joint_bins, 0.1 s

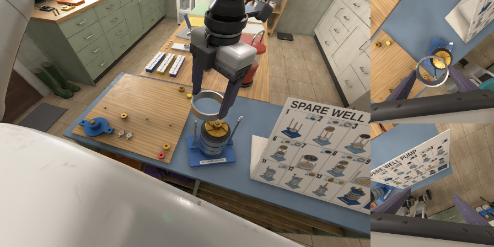R joints 147 70 -115 100 -65 116 -119, 360 -400 1201, 0 0 -100, -48 -88 0, 128. L joints 113 25 -99 101 111 -88 43, 419 76 1071, 0 1 -100, -51 -86 0, 96. Torso joints 399. Base. Head 23 54. Camera 137 28 1357, 54 23 -81, 39 -92 0

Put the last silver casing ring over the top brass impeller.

128 127 128 127 128 129 128 255 129 122 129 125 130 128 131 172 127 128 128 128 128 128
